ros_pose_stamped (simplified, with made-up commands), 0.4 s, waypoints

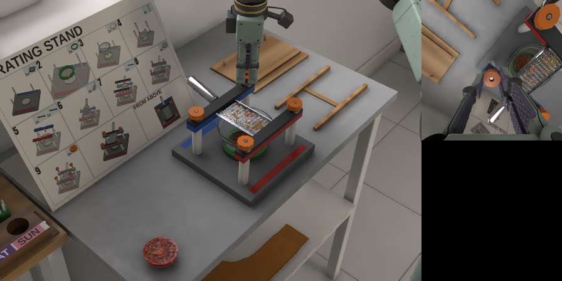R 614 192 150, 0 0 -100, -84 54 0, 29. Base. Camera -204 772 882, 63 -38 -68, -51 -86 0
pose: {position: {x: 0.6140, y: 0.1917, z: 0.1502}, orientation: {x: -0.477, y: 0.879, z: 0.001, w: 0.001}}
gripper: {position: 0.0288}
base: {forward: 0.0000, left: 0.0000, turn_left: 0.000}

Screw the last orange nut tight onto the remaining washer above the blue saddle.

pose: {position: {x: 0.6143, y: 0.1916, z: 0.1476}, orientation: {x: -0.477, y: 0.879, z: 0.001, w: 0.001}}
gripper: {position: 0.0000}
base: {forward: 0.0001, left: -0.0001, turn_left: 0.000}
